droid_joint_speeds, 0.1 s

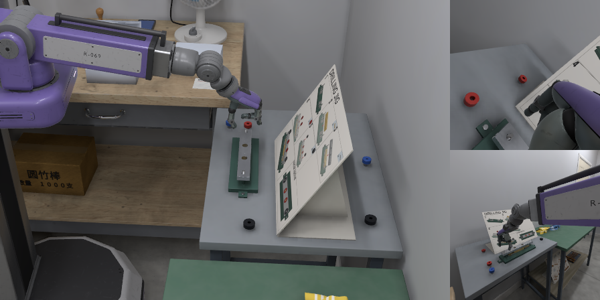R joints 7 82 25 14 -47 -23, 655 -22 923, 0 0 -100, 98 18 0, 35, tips 15 11 122, 15 86 123, 6 36 87, -9 31 78, -19 32 71. Torso joints 696. Base. Camera 510 -1499 1844, 5 82 -57, 100 -5 1

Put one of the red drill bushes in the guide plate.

[-0.27, -0.04, 0.052, 0.12, -0.05, -0.23, 0.72, -0.001, 0.010, 0.000, -0.001, -0.036, -0.001, 0.000, 0.000, 0.000, 0.000, 0.000, 0.000, 0.000, 0.000, 0.000, 0.000, 0.000, 0.000, 0.00]
